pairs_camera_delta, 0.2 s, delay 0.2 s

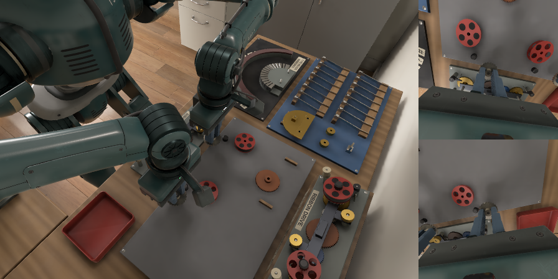R -68 108 523, -3 57 82, -57 66 -48, 15. L 8 -12 615, -3 57 82, -57 67 -48, 15. Base. Camera 550, 2 -58 -81

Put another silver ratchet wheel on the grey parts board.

R: position x=+18 y=+53 z=+11 rotation rx=-0.2 ry=+0.2 rz=-0.1 grip=-15 | L: position x=+9 y=+41 z=+15 rotation rx=-0.4 ry=+0.2 rz=-0.2 grip=-15 | base forward=+0 left=+0 turn_left=+0.0
